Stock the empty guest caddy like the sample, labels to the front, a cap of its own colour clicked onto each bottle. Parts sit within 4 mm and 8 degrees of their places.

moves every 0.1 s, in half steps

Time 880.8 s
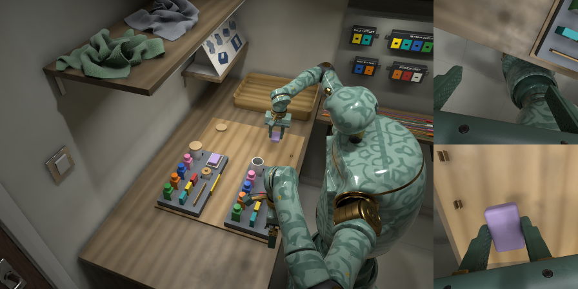C542 R560740522500600501403500526039e617684570 L538709382500600500524500597110e552669312

R458494390498506501500
R472500386498506501500
R484500384497508499500
R495500382497508502500
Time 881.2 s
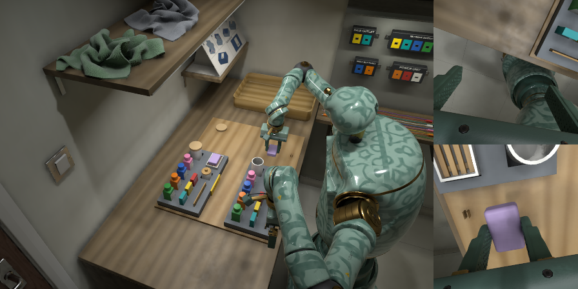C542 R554740498501600501405500531039e591678563 L538709382500600500524500597110e552669312

R505502380497506502500
R513512390497506499500
R516524402497506499500e413512433
R514528426
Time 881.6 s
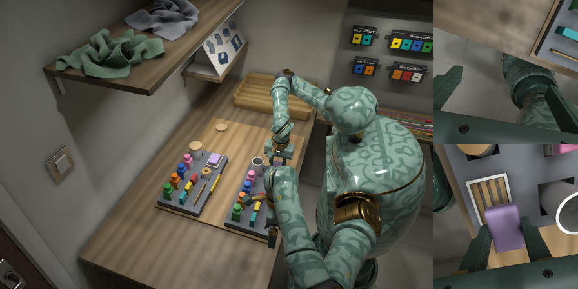C542 R557743476501600501406500535039e569679549 L538709382500600500524500597110e552669312

R511526452498502501500
R506516475
hold
hold
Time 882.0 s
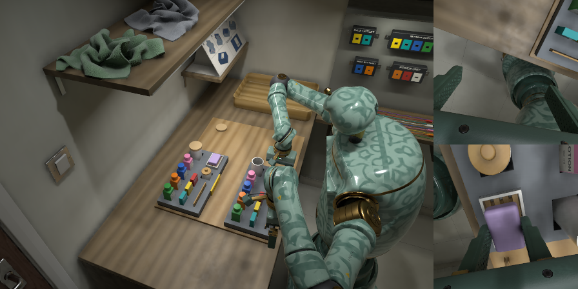C542 R558746472500600500406500535039e563682543 L538709382500600500524500597110e552669312

hold
R500500500500502500500
R500504500
R501508502
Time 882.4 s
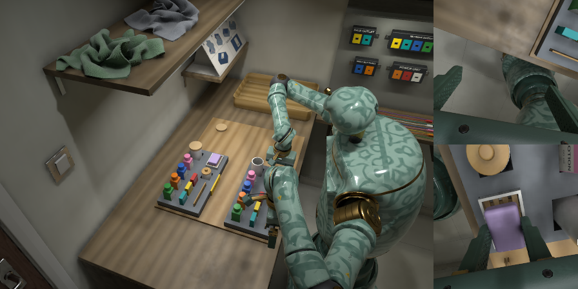C542 R558747472500600500407500536039e563682543 L538709382500600501524500597110e552669312

R503508501
R502508499
R502508499
R500508500
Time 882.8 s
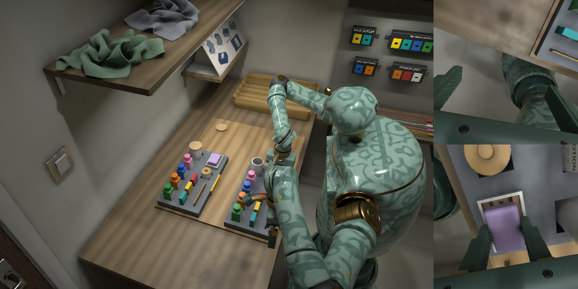C542 R558749472500600500407500536039e563683543 L538709382500600501524500597110e552669312

R500506500
R500504500
hold
R500498500
hold
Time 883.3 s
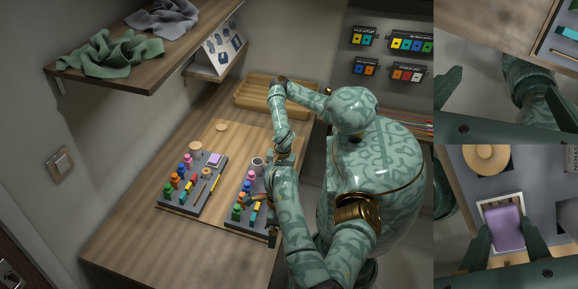C542 R558749472501600500407500536039e563684543 L538709382500600501524500597110e552669312

hold
hold
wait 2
R502500499500500500511
hold
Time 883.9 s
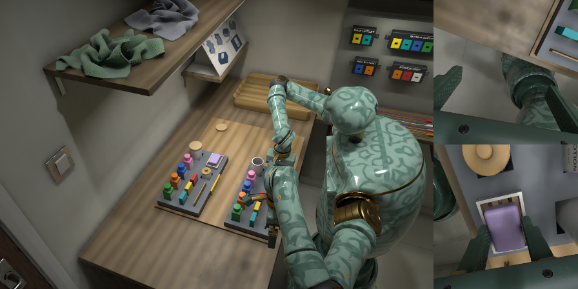C542 R558749472500600500407500536050e563684543 L538709382500600501524500597110e552669312

R501498502
R499482503
R498460504
R488434519
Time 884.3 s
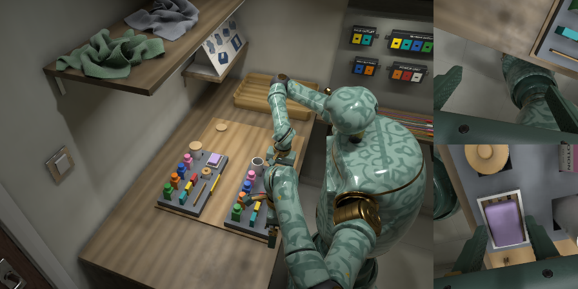C542 R558745472500600500407500536050e564681544 L538709382500600500524500597110e552669312

R474416539500500500503
R461428563
R450456584502500499503
R442480598
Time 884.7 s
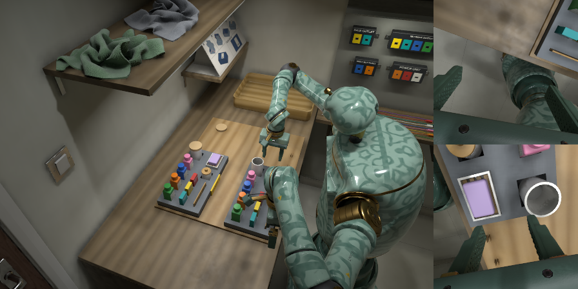C542 R550731484500600500407500536056e575673552 L538709382500600501524500597110e552669312

R436494603
R435500606
R433502607502500499505
R433502607
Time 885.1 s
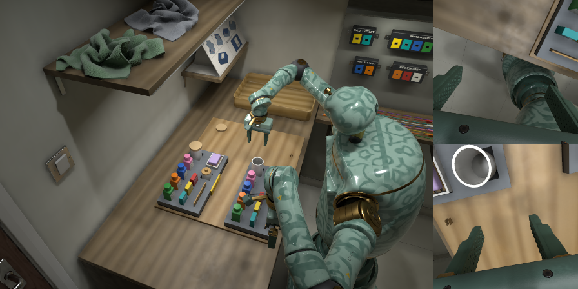C542 R536730506501600499407501536061e585673559 L538709382500600501524500597110e552669312

R433502607
R435502609
R435502609503500501504
R433508607
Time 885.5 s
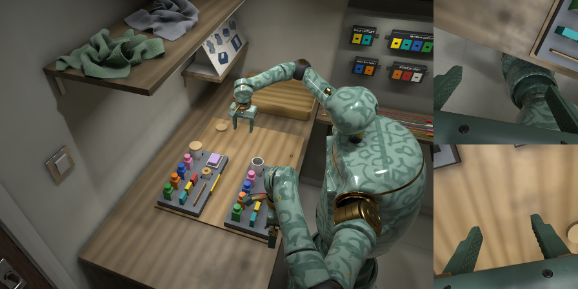C542 R521729529501600499407501536065e587674560 L538709382500600501524500597110e552669312

R433516607503500501503
R435540606
R437564605
R441582600
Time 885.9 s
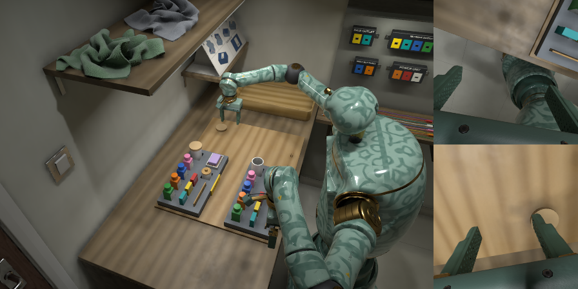C542 R507737551501600498407501536068e579678556 L538709382500600501524500597110e552669312

R447586590
R459574568
R474554546504500500503
R487530524
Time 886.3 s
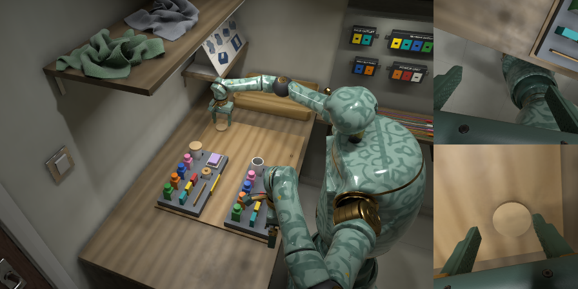C542 R498752566501600499407501536071e567688547 L538709383500600500524500597110e552669312

hold
hold
hold
hold
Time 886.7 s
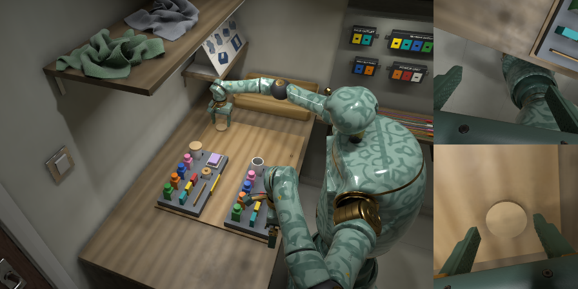C542 R497753567501600500407501536071e565690546 L538709382500600500524500597110e552669312

hold
R500508500
R500518500
R502524499
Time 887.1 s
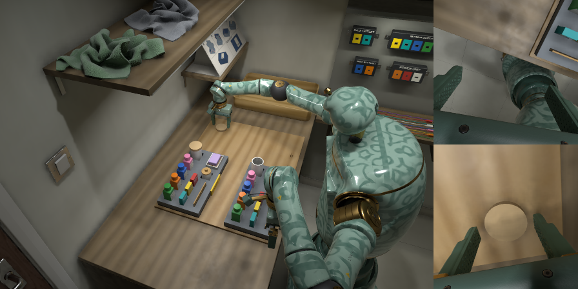C542 R497756567501600500407501536071e565691546 L538709382500600500524500597110e552669312

R502522499
R500516500
R500512500
hold
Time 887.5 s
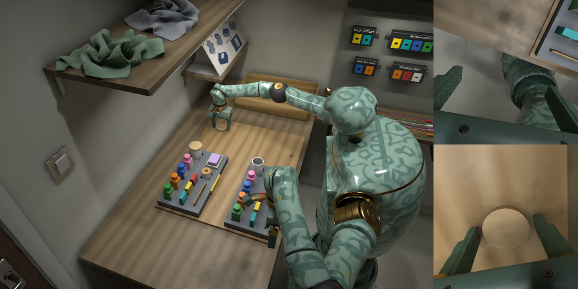C542 R497759567501600500407501536071e565693545 L538709382500600501524500597110e552669312

R502502499498498501497
R502500499498498501496
R502500499500500500500
R500498500
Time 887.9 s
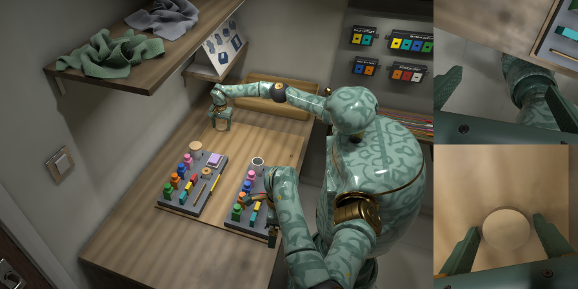C542 R497760567500600500407500536071e565693545 L538709382500600501524500597110e552669312

hold
R502498499500500500497
R502500499
R500498500501500502497
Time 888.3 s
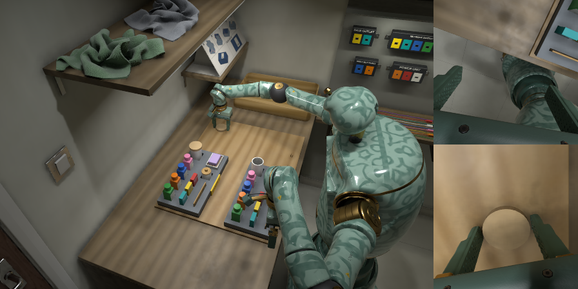C542 R497760567500600500407500536061e565693545 L538709382500600500524500597110e552669312

hold
R500498500500500500497
hold
R502500499500500500497
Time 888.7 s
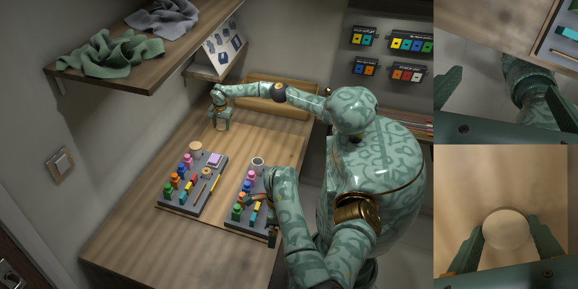C542 R497760567500600500407500536057e565693545 L538709382500600500524500597110e552669312

hold
hold
R502496499
R508478486
R515456470
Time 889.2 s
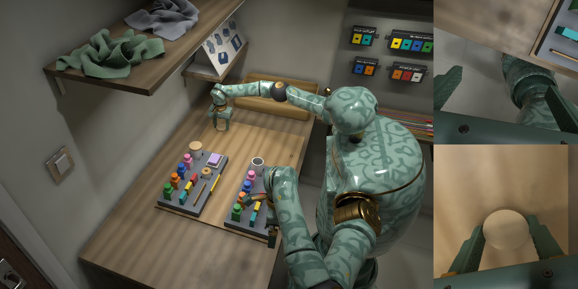C542 R497758566500600500407500536056e566692547 L538709382500600500524500597110e552669312

R527426447
R535406426
R544400406
R549408394
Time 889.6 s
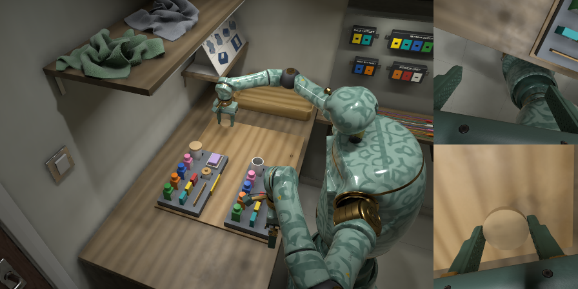C542 R504740551500600501406499535056e577679555 L538709382500600500524500597110e552669312

R551434390
R553462389
R553484389497500499500
R552494388
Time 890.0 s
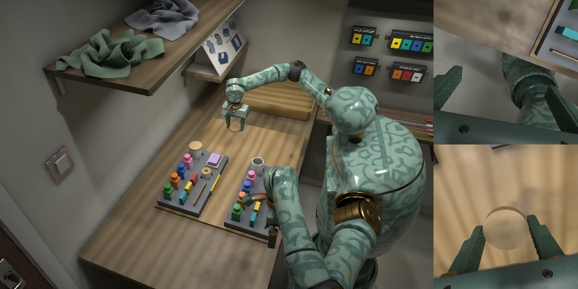C542 R516731528500600501406499535056e582674557 L538709382500600500524500597110e552669312

R552498388
R552500388
R552500388
R550500389
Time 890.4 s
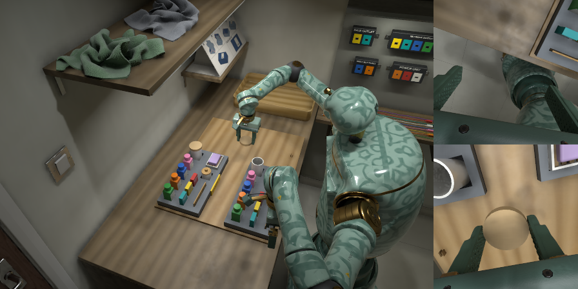C542 R525731507500600501406500535056e578673555 L538709382500600500524500597110e552669312

R546506398
R542514410
R532518432
R520518455
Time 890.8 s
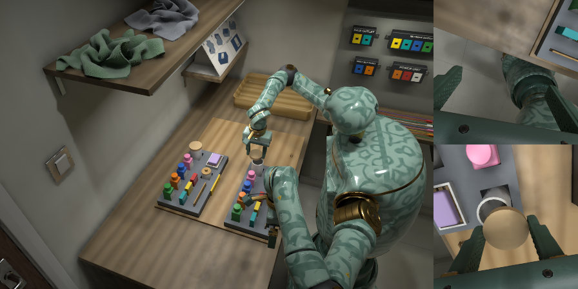C542 R535733486500600501406500535056e570674549 L538709382500600500524500597110e552669312

R510512478
R505504492498500501500
hold
hold
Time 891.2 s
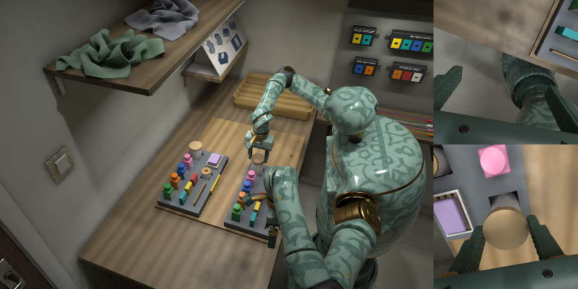C542 R537735483500600500407500536056e569676548 L538709382500600500524500597110e552669312

R500500500
R499504498
R501506497
R502508499
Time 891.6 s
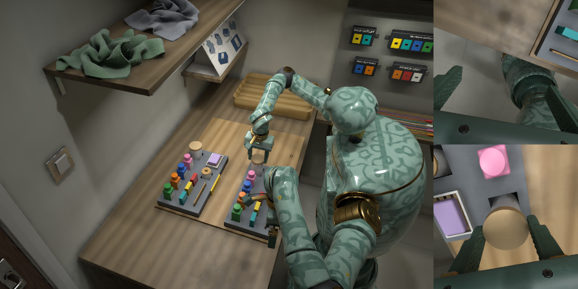C542 R537735483500600500407500536056e569676548 L538709382500600501524500597110e552669312

R502510499
R502510499
R502510499
R501510502
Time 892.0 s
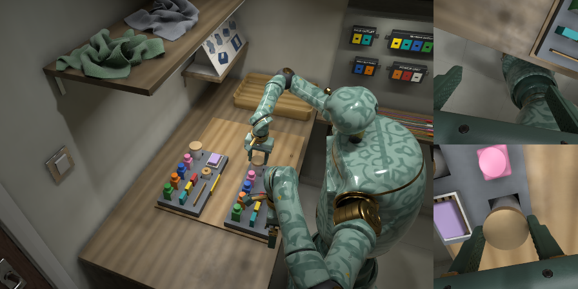C542 R537738483500600500406500535056e568677548 L538709382500600501524500597110e552669312

R501510502
hold
hold
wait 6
R500500500500500500512
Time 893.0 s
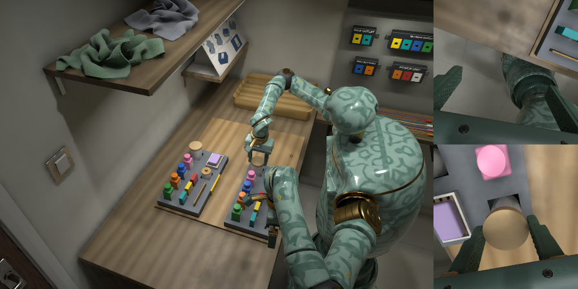C542 R537739483500600500407500536056e568678548 L538709382500600501524500597110e552669312

hold
hold
R502498499
R500492500
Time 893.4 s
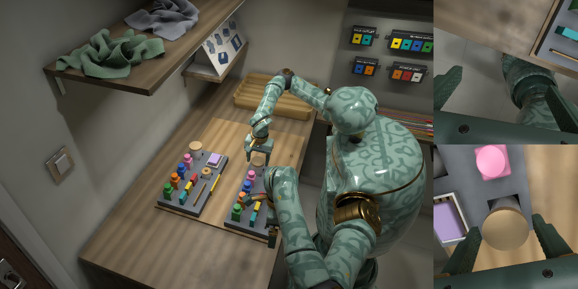C542 R537739483500600500407500536068e568678548 L538709382500600500524500597110e552669312

R497476502
R485462506500500500507
R463458515
R439466522500500500508
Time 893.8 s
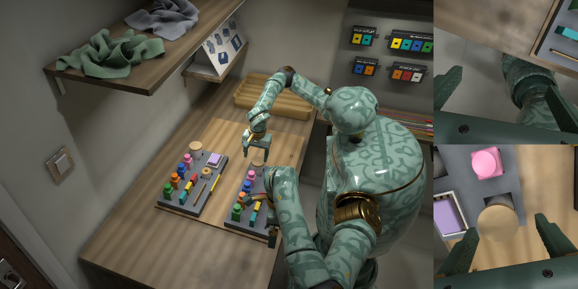C542 R533732484500600500406500535075e569674547 L538709382500600501524500597110e552669312

R420482529
R410496533500500500507
R411500534
R422502530501500502503
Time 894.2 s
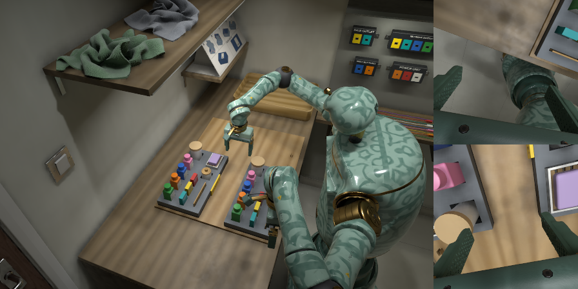C542 R514730491501600499407501535090e565673543 L538709382500600500524500597110e552669312

R442500520
R464500514
R485500506
hold
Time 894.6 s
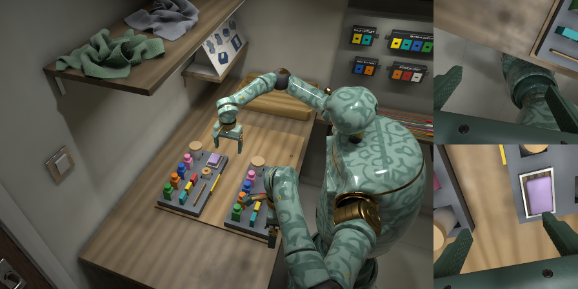C542 R506730494500600499407501535093e562673540 L538709382500600500524500597110e552669312

hold
hold
hold
hold
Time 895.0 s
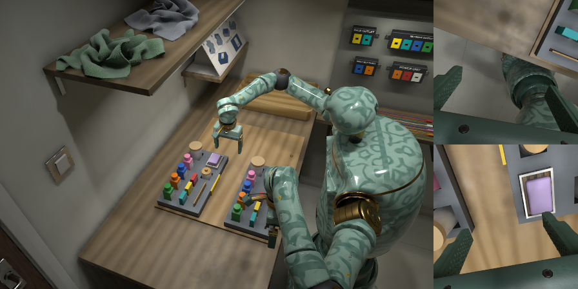C542 R506730494500600500406500535093e562673540 L538709382500600501524500597110e552669312

hold
hold
hold
hold
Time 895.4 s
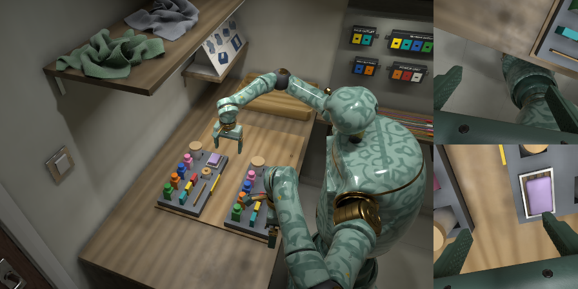C542 R506730494500600500406500535093e562673540 L538709382500600501524500597110e552669312

done
